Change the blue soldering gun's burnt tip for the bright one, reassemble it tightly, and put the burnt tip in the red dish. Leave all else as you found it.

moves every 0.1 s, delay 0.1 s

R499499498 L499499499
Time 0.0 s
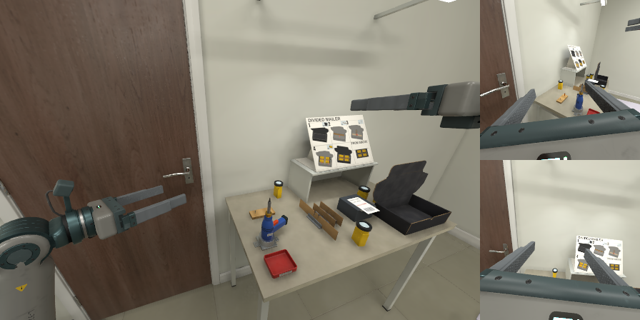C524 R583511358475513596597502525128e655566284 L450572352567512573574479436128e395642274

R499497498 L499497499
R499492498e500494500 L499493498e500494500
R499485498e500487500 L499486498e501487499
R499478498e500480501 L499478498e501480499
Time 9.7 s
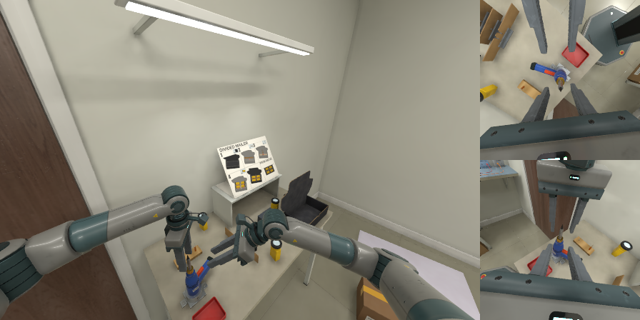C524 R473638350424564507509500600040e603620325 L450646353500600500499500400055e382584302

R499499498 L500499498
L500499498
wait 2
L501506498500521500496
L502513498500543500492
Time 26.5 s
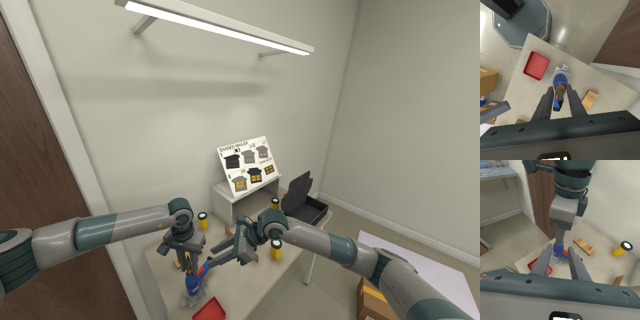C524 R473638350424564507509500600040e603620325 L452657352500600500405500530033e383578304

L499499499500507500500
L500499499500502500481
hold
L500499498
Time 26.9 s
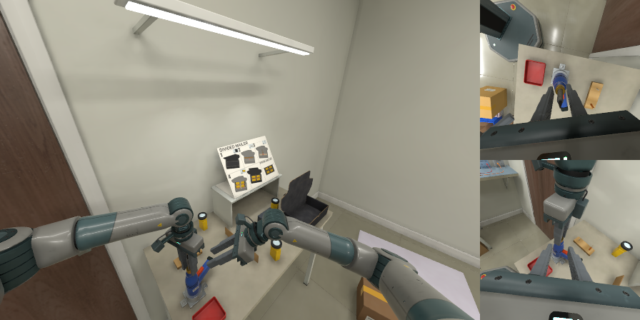C524 R473638350424564507509500600040e603620325 L452657352500600500412500548024e383578304

hold
L500499498500494500500
L500499498500475500500
L500499498500454500500
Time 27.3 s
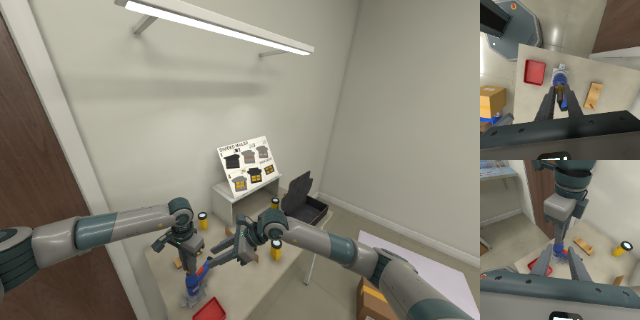C524 R473638350424564507509500600040e603620325 L452657352500600500408500539024e383578304

L500499498500440500500
L500499498500434500500
L500499498500433500500e501504500
L500499498500433500500
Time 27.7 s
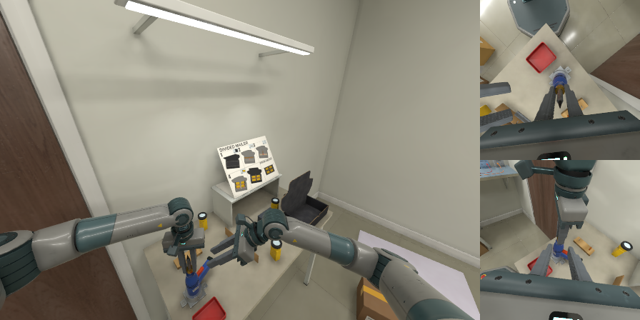C524 R473638350424564507509500600040e603620325 L452657352500600500406500466024e383580303

L500499498500433500500
L500499498500433500500
L500499498500433500500
L500499498500433500500
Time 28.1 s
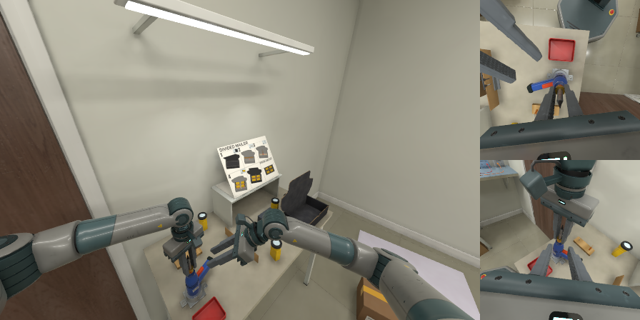C524 R473638350424564507509500600040e603620325 L452657352500600500460500408024e383582303

L500499498500433500500
L500499498500433500500
L500499498500433500500
L500499498500433500500
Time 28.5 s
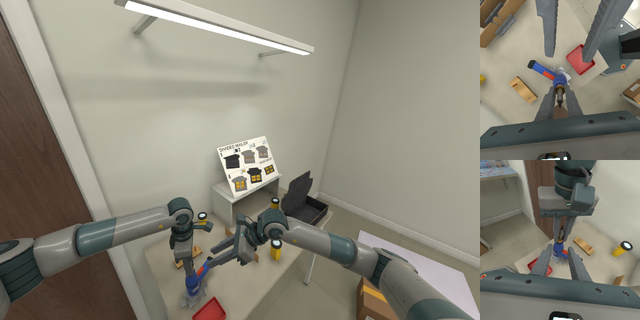C524 R473638350424564507509500600040e603620325 L452657352500600500539500408024e383585302

L500499498500433500500
L500499498500433500500
L500499498500433500500
L500499498500433500500
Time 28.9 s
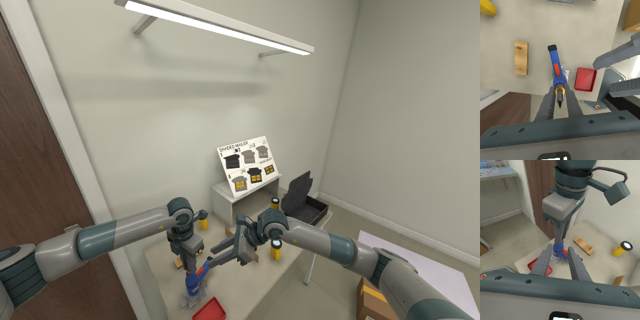C524 R473638350424564507509500600040e603620325 L452657352500600500593500464024e384589302

L500499497500433500500
L500499497500433500500
L500499497500433500500
L500499497500433500500
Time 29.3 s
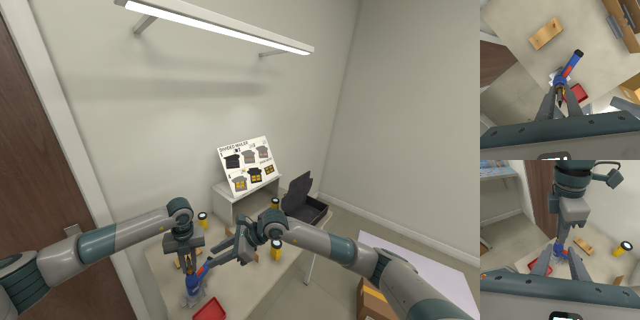C524 R473638350424564507509500600040e603620325 L452657352500600500590500543024e384593301

L500499498500433500500
L500499498500433500500
L500498498500433500500
L501498498500438500500
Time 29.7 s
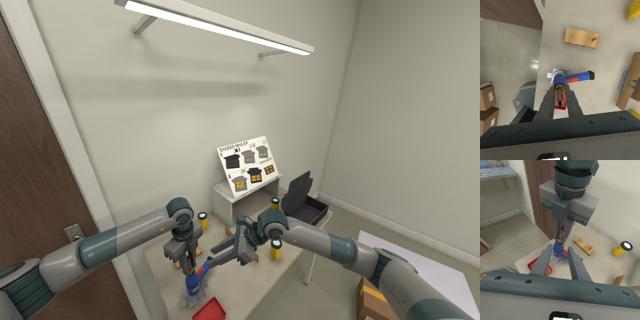C524 R473638350424564507509500600040e603620325 L452656352500600500531500595024e386598300

L501499498500458500500
L501499498500479500500
hold
hold
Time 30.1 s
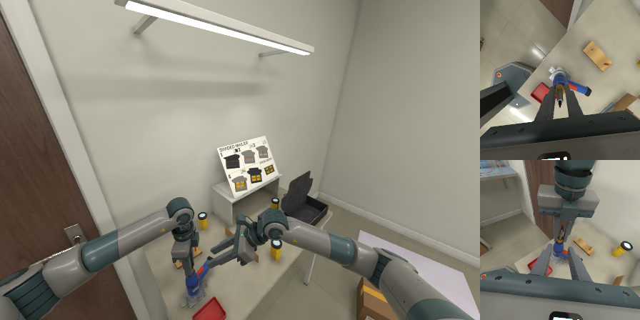C524 R473638350424564507509500600040e603620325 L452657352499600500494500600024e387601300

hold
L500499498500500500510
hold
hold
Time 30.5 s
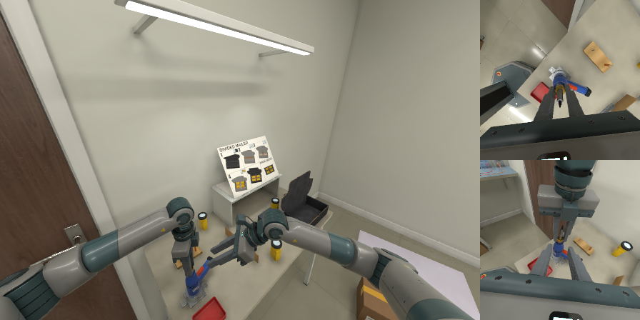C524 R473638350424564507509500600040e603620325 L452657352500600500493500600034e387601300

hold
hold
L500499499500514500500
L500499499500536499500
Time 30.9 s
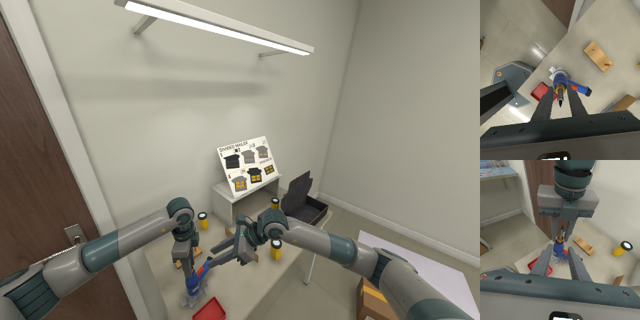C524 R473638350424564507509500600040e603620325 L452657352499600500494500600034e387601300

L500498499500555499500
L499499499500564500500
L499499499501566500500
L500499499500567500500
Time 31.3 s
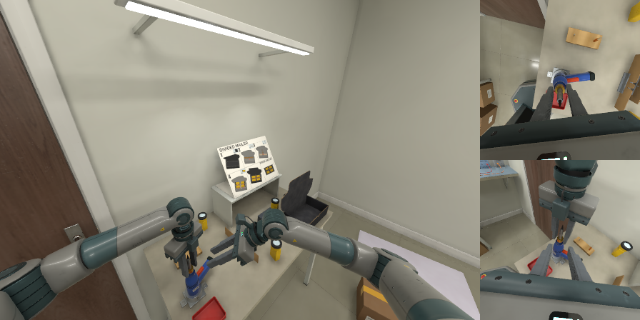C524 R473638350424564507509500600040e603620325 L452656352500600500555500584034e386597301

L500499498500567500500
L499499499500567500500
L499499498500567499500
L499499499500567499500
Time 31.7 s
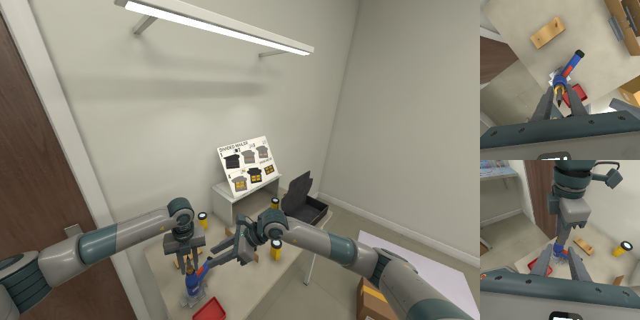C524 R473638350423564507509500600040e603620325 L452657352500600500600500508034e384592302

L500499499500567500500
L500499499500567500500
L500499499500567500500
L499499498500567500500
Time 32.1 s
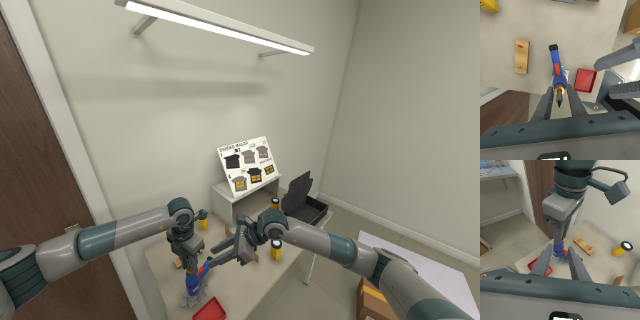C524 R473638350424564507509500600040e603620325 L452657352500600500574500433034e383588302

L500499498500567499500
L500499498500567500500
L500499499500567500500
L500499499500567500500
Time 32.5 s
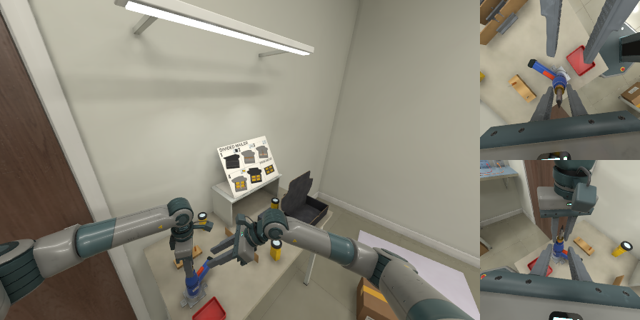C524 R473638350424564507509500600040e603620325 L453657352500600500503500400034e383584303

L499499499500567500500
L499499499500566500500
L499500498500566500500
L500499499500567500500
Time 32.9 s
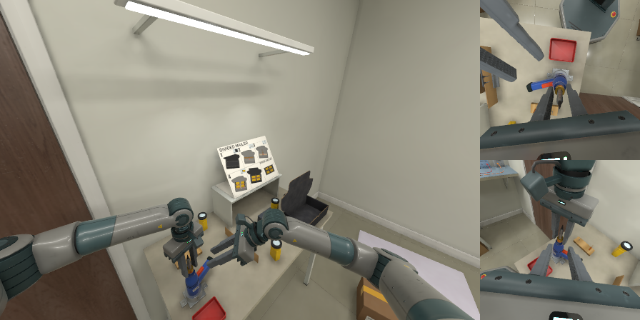C524 R473638350424564507509500600040e603620325 L452657352500600500430500428034e383581303

L500499499500567500500
L500499499500567500500
L500499498500567500500
L499499498500567500500
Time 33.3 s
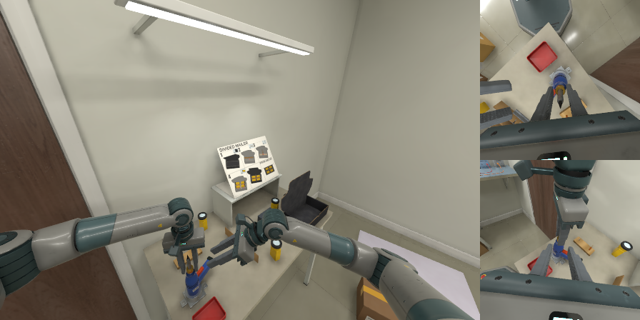C524 R473638350424564507509500600040e603620325 L452657352500600500400500501034e383579304

L499499499500553500500
L499499499500531500500
L500499499
L500499499500503500480
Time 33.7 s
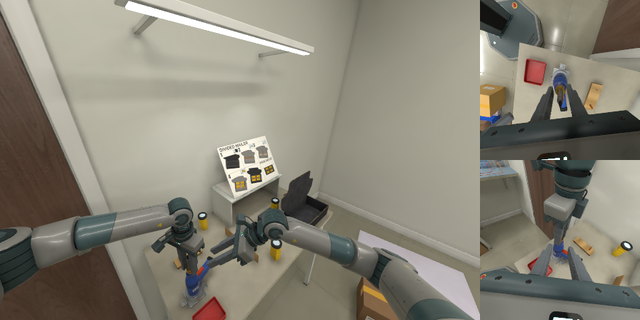C524 R473638350424564507509500600040e603620325 L452657352500600500412500547034e383578304

hold
hold
hold
hold
L500499498500486500500
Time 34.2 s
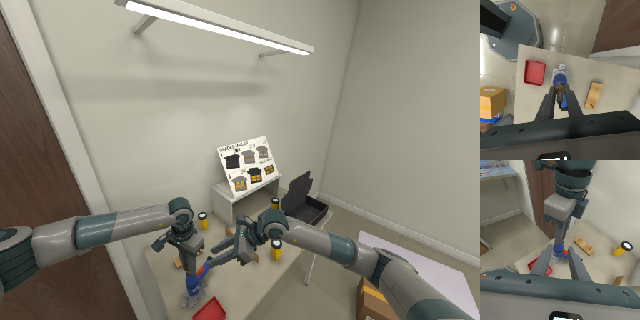C524 R473638350424564507509500600040e603620325 L452657352500600500412500547024e383578304

L500499498500464500500
L500499498500446500500
L500499498500436500500
L500499498500434500500e501504500
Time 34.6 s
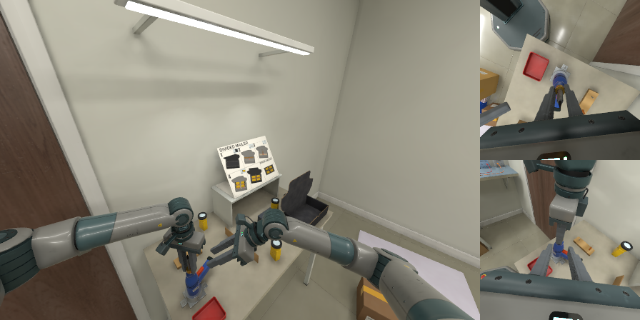C524 R473638350424564507509500600040e603620325 L452657352500600500400500506024e383579304

L500499498500433500500
L500499498500433500500
L500499498500433500500
L500499498500433500500
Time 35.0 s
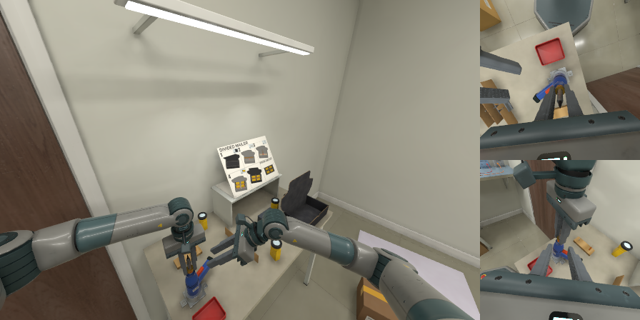C524 R473638350424564507509500600040e603620325 L452657352500600500427500432024e383581303

L500499498500433500500
L500499498500433500500
L500499498500433500500
L500499498500433500500
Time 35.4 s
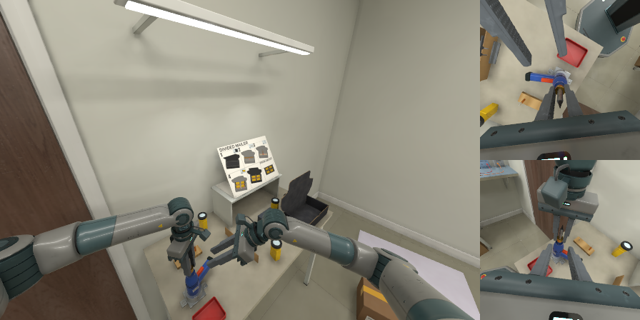C524 R473638350424564507509500600040e603620325 L452657352500600500499500400024e383584303

L500499498500433500500
L500499498500433500500
L500499498500433500500
L500499498500433500500
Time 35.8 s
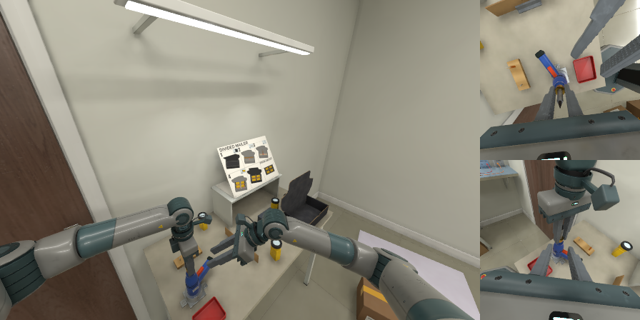C524 R473638350424564507509500600040e603620325 L452656352500600500564500423024e383586302

L500499497500433500500
L500499497500433500500
L500499497500433500500
L500499497500433500500
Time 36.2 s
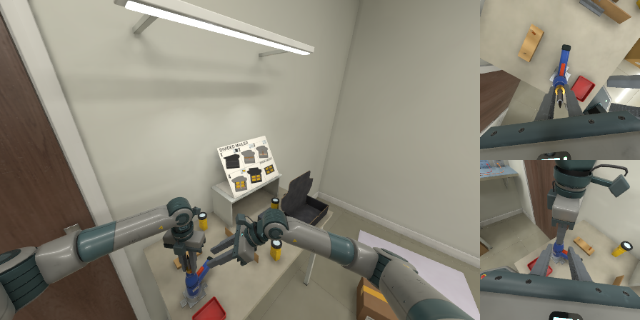C524 R473638350424564507509500600040e603620325 L452656352500600500600500504024e384591301

L500499497500433500500
L500499497500433500500
L500499497500433500500
L501499498500433500500
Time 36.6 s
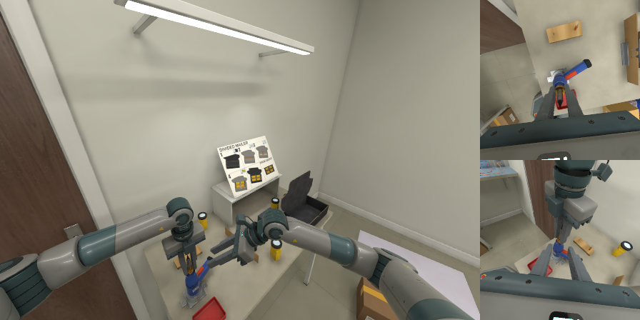C524 R473638350424564507509500600040e603620325 L452656352500600500566500575024e385596300

L501499498500433500500
L501499498500447500500
L501499498500469499500
hold
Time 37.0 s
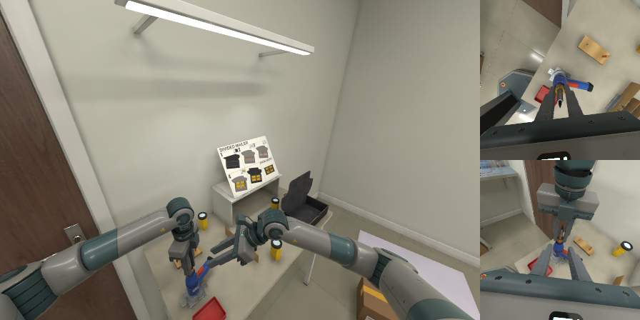C524 R473638350424564507509500600040e603620325 L452656352499600500500500600024e386600300

hold
L501499498500499500500
hold
hold
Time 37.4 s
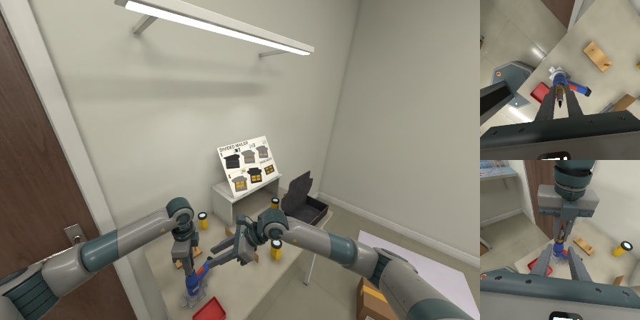C524 R473638350424564507509500600040e603620325 L452656352500600500493500600024e387600300

hold
L500499499500500500500
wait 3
L500499499501500500510
hold
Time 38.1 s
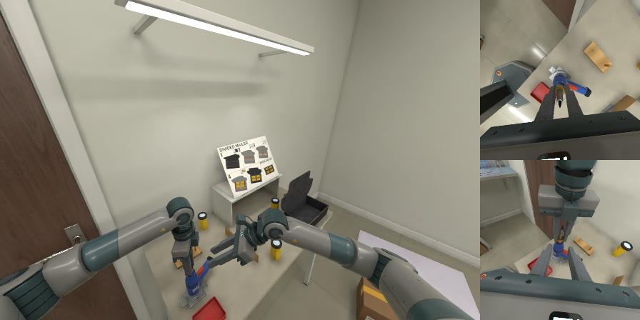C524 R473638350424564507509500600040e603620325 L452656352500600500493500600024e387601300

hold
hold
L499499498500503500500
L500499498500522500500e495482504
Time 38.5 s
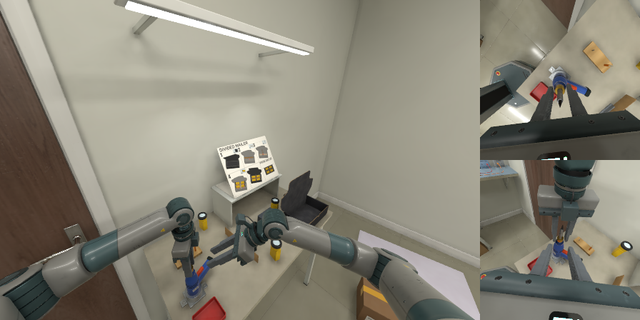C524 R473638350424564507509500600040e603620325 L452656352499600500493499600034e386601300

L500499498499543500500
L500498498500559500500
L500499498499565499500
L499499499500566499500
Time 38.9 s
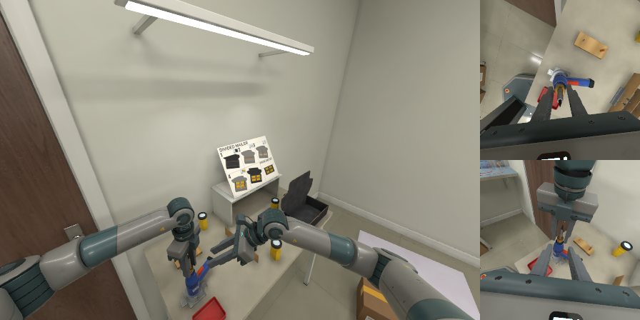C524 R473638350423564507509500600040e603620325 L452656352499600500542500591034e384594301

L499499499500567500500
L499499499500567500500
L500499499500567500500
L500499499500567499500
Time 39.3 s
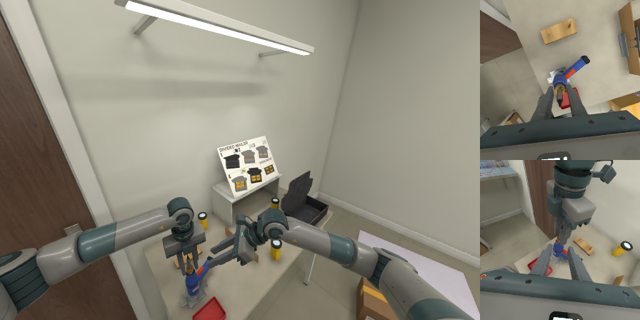C524 R473638350424564507509500600040e603620325 L452656352499600500595501532034e384589302

L500498499500567499500
L499499498500567500500
L500499498500567500500
L500499499500567500500
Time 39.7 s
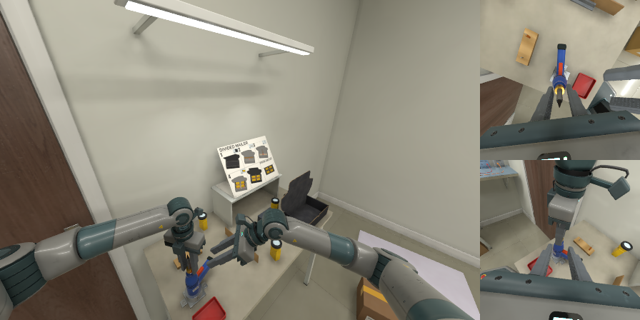C524 R473638350424564507509500600040e603620325 L452656352500600500588500453034e383586303

L500499499500567499500
L500499499500567499500
L499499499500567500500
L499499498500567500500
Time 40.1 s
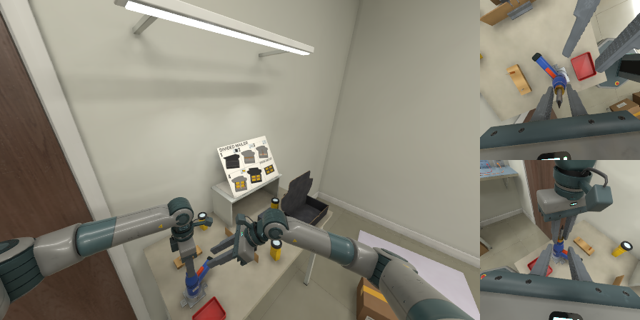C524 R473638350424564507509500600040e603620325 L452656352500600500527500404034e383583303

L500499498500567500500
L500499499500567500500
L499498499500567500500e502490503
L499499499500566500500
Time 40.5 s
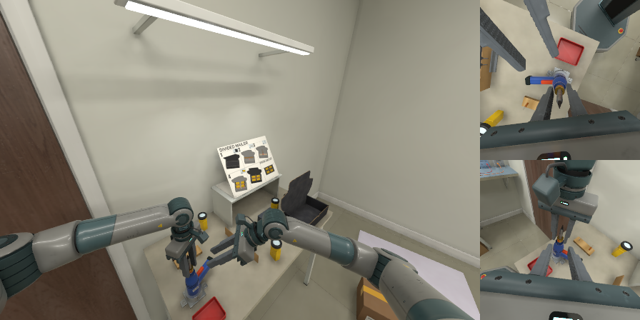C524 R473638350424564507509500600040e603620325 L452656352500600500449500414034e383580304

L500499499500566500500
L500499498500567500500
L500499499500567500500
L499499499500567500500
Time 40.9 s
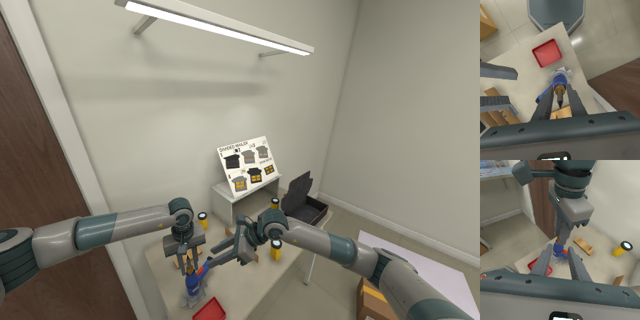C524 R473638350424564507509500600040e603620325 L452656352500600500403500477034e383577304

L499499499500564500500
L499499498500547500500
L500499499500525500500
L500499499
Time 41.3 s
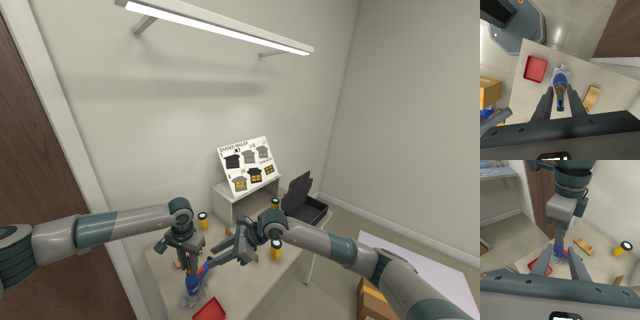C524 R473638350424564507509500600040e603620325 L452656352500600500408500540034e383576304

L500499499500502500480
hold
hold
hold
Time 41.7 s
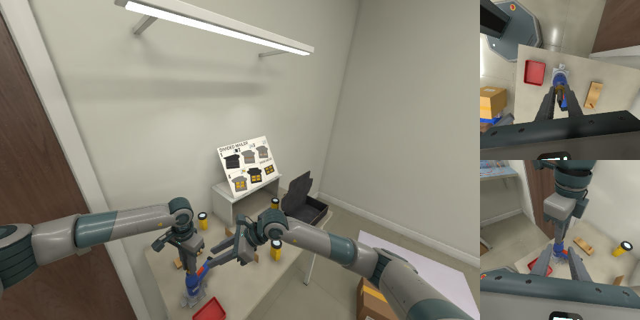C524 R473638350424564507509500600040e603620325 L452657352500600500412500547024e383576304

L500499498500497500500
L500499498500480500500
L500499498500458500500
L500499498500442500500
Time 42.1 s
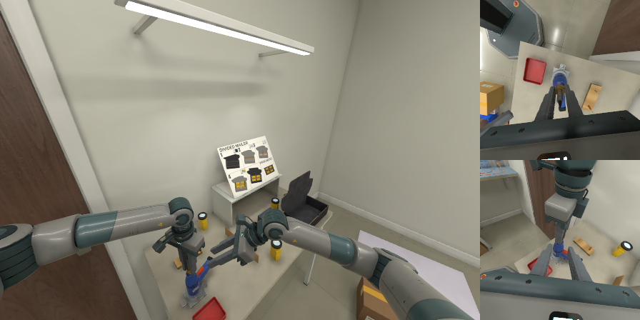C524 R473638350424564507509500600040e603620325 L452656352500600500404500528024e383576304

L500499498500435500500
L500499498500433500500
L500499498500433500500e501505500
L500499498500433500500
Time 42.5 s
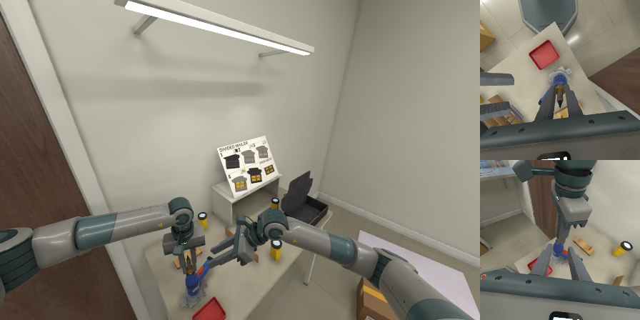C524 R473638350424564507509500600040e603620325 L452656352500600500413500451024e383579304

L500499498500433500500
L500499498500433500500
L500499498500433500500
L500498498500433500500
